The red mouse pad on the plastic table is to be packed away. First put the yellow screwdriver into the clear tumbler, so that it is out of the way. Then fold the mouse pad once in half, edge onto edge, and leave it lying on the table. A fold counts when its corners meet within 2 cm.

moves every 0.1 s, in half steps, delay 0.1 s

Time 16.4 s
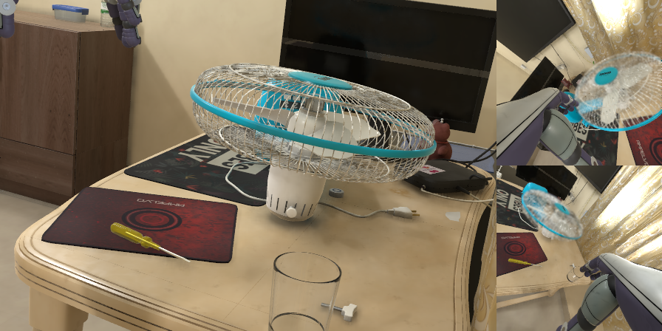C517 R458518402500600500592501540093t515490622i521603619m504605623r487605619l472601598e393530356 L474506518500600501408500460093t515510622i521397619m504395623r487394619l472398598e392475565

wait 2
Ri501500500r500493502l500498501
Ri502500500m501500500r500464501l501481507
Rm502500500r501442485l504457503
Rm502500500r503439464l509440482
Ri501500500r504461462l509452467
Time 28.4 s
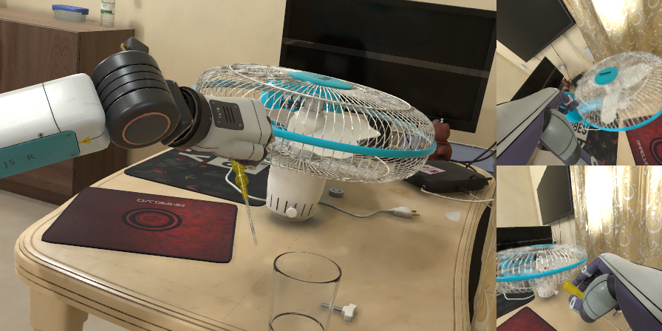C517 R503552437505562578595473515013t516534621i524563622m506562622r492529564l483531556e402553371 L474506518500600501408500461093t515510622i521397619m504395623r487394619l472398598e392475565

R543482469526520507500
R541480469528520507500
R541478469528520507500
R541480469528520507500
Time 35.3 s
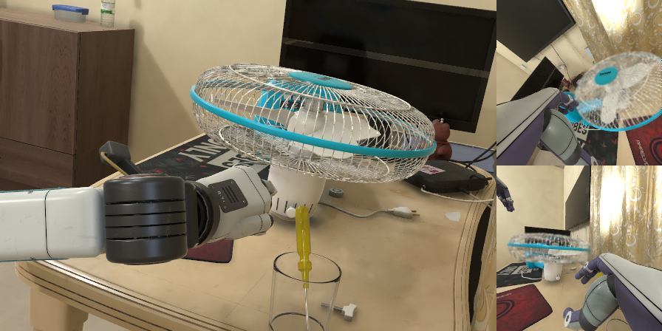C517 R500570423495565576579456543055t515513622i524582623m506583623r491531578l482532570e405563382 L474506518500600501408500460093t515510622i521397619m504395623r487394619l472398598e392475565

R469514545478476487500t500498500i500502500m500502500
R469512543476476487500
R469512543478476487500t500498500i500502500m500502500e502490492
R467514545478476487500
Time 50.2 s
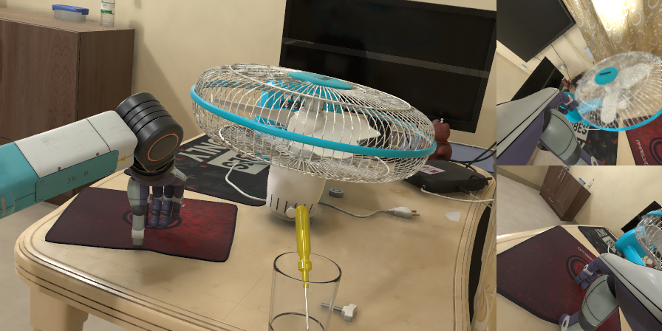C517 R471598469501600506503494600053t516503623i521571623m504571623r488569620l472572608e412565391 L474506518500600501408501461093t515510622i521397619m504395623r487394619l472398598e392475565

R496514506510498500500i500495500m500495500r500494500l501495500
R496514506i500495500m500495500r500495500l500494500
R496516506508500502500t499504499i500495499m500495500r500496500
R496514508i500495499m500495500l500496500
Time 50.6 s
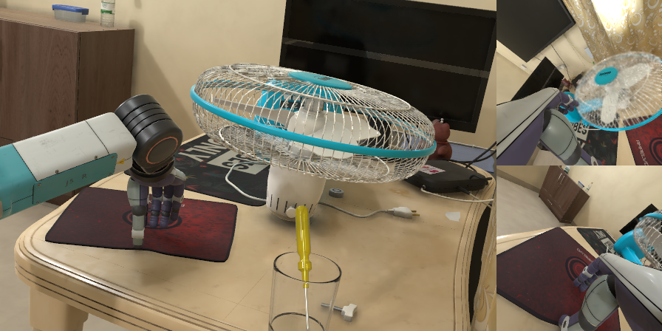C517 R470597469501600509503491600048t516502623i521565623m504565623r488562620l473566608e411565391 L474506518500600501408501461093t515510622i521397619m504395623r487394619l472398598e392475565

Rt499503499i500496499m500495500r500497500l500496500
Rt499502500i500499500m500496500
Rt499501500m500496500r500497500l500497500
R496512504t499501500
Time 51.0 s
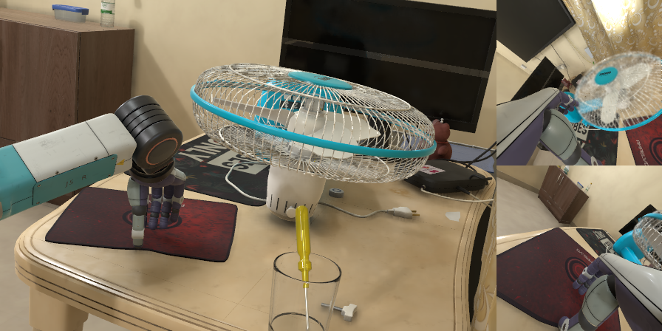C517 R470597470501600509503490600044t516500622i521560622m504558623r488558620l472560608e411565391 L474506518500600501408501460093t515510622i521397619m504395623r487394619l472398598e392475565

Rt499501500i500499500m500496500r500497500l500496500
R498510502t500501500m500495500r500494500l500495499
R498510502502500500500t500501500m500495500r500494500l500495499
Ri500497499m500495500r500494500l500495499
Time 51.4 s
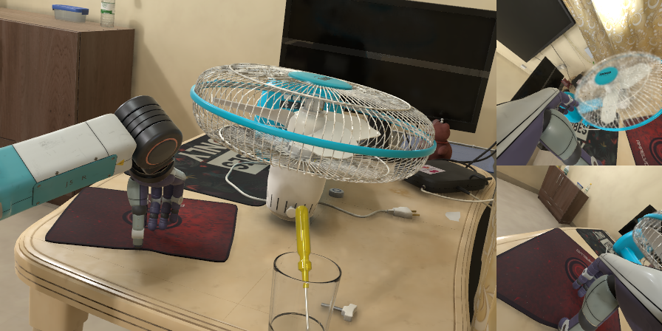C517 R470597470501600510503490599043t515499622i521560622m504553623r487553620l472555607e411565391 L474506518500600501408500460093t515510622i521397619m504395623r487394619l472398598e392475565

Rt500501500i500496499m500495500r500496500l501500500
R498510502504498502500l501500500
Rt500501501i500502501l500497500
Rt499501501
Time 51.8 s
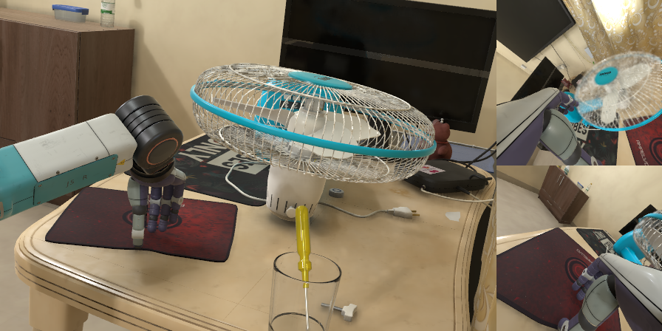C517 R470597470501600510503490600039t516498621i521556621m504548623r487548620l473553607e411565391 L474506518500600501408501460093t515510622i521397619m504395623r487394619l472398598e392475565

Ri500501501
Rt499501500i500496499
hold
Ri500496499
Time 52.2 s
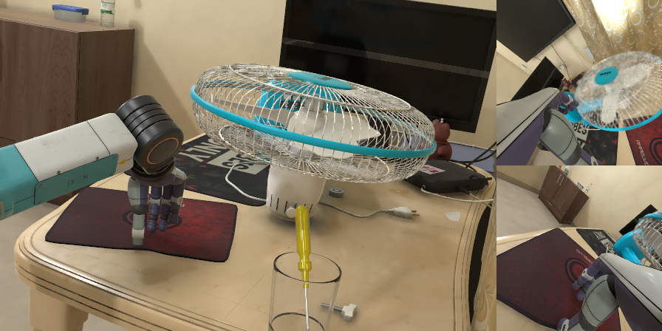C517 R470597470501600510502490600039t516498622i521557622m504547623r487548620l472550606e411565391 L474506518500600501408501461093t515510622i521397619m504395623r487394619l472398598e392475565

Rt499501500i500497499
Ri500497499
Ri500497499
Ri500499500
hold
Ri500498500
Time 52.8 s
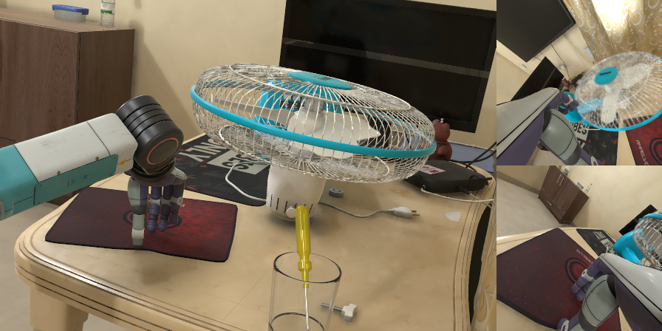C517 R470597470501600510502490600037t516498621i521552620m504547623r487548620l472550606e411565391 L474506518500600501408500461093t515510622i521397619m504395623r487394619l472398598e392475565

Ri500497499
Rt500507501i500498499m500498499
Rt499502501m500499500
R498510500t499505500i500499500
Rt499507500m500499499
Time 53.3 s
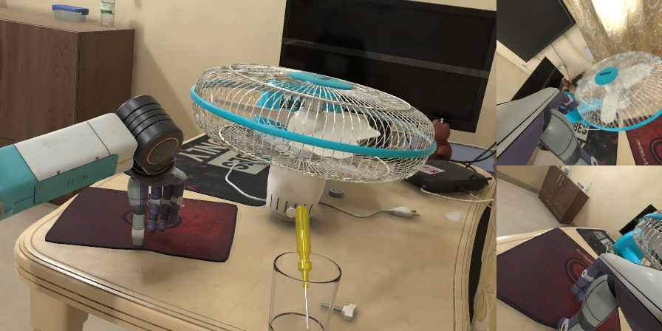C517 R470597470501600509503491600034t516499622i521549619m504546623r487548620l472550606e411565391 L474506518500600501408501460093t515510622i521397619m504395623r487394619l472398598e392475565

Rt500516500i499495498m500497498
Rt499500500i500501500m500501500
Rt499507500i500499500m500501501
Rt500517498i500496498m500499499
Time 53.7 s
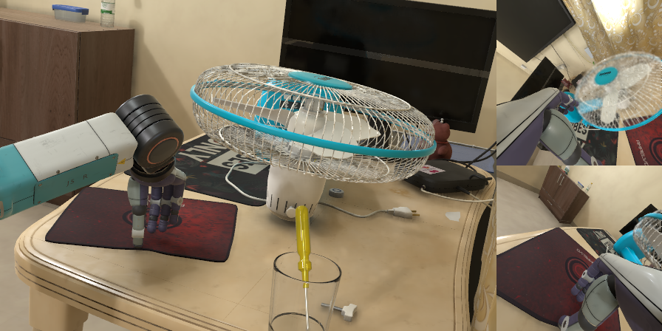C517 R470597469501600509503491600029t516502623i520546618m504545622r487548620l472550606e411565391 L474506518500600501408501461093t515510622i521397619m504395623r487394619l472398598e392475565

Rt499504500i501502501m500501501
Rt499509499i500501500m501500500
Rt500517498i500497498m501498499
Rt499513499i500498499m500499499
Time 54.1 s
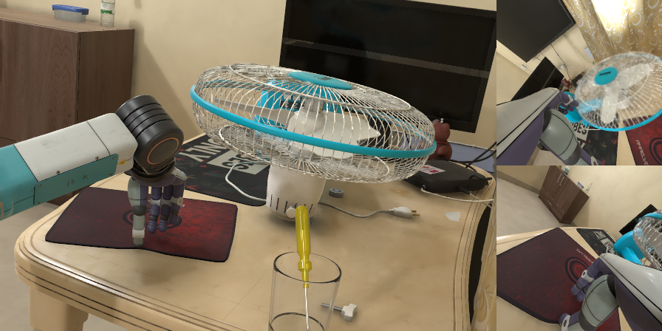C517 R471597470501600509502491600028t516503622i521548619m504546623r487548620l472550606e411565391 L474506518500600501408500461093t515510622i521397619m504395623r487394619l472398598e392475565

Rt500521497i499495498m500497498
Rt499506499i500503502m499502501
Rt500514498i500499500m500499500
Rt500504500i501505502m500503502
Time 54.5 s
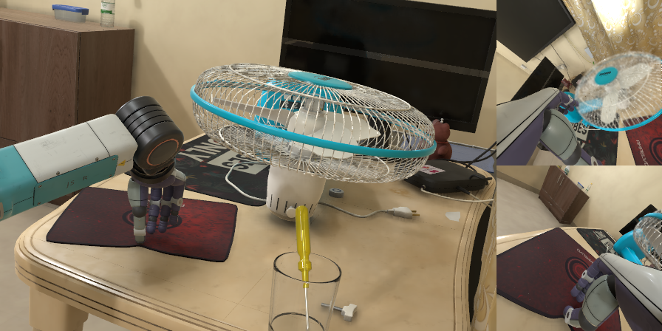C517 R470598470500600510502490600013t516516622i520544617m504544621r487548620l472550606e411565391 L474506518500600501408500461093t515510622i521397619m504395623r487394619l472398598e392475565

Rt500514498i500499500m500499500
Rt500502500i500503501m500502501
Rt500513498i500498499m500499499
Rt501523495i499494497m500497498
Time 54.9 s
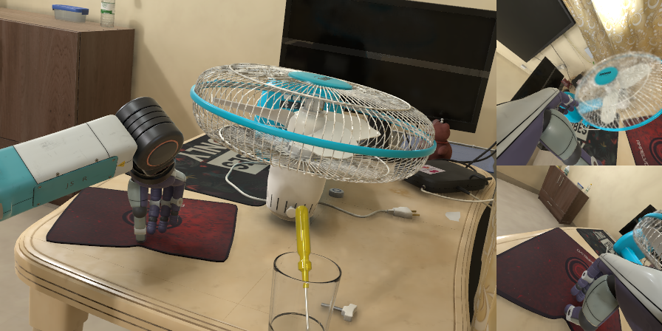C517 R470598470500600510502490599013t515518622i521546618m504545622r487548620l472550606e411565391 L474506518500600501408500460093t515510622i521397619m504395623r487394619l472398598e392475565

Rt500513499i500499500m499500500
Rt501517497i500498499m500499500
Rt500502501i501506502m500503501
Rt501511498i500499500m501500500
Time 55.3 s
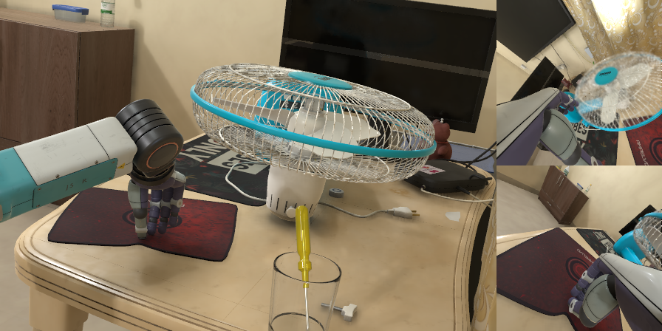C517 R470598470500599510502490599000t515530621i521544617m504544622r487548620l472550606e411566391 L474506518500600501408500461093t515510622i521397619m504395623r487394619l472398598e392475565

R498500500t502520493i499494497m501497498
R498496500t502522492i499491496
R500490500t502514496i500498499m500502499r500503500l500503501
R500488500t501505500i501506502m499507501r501503498l500506501
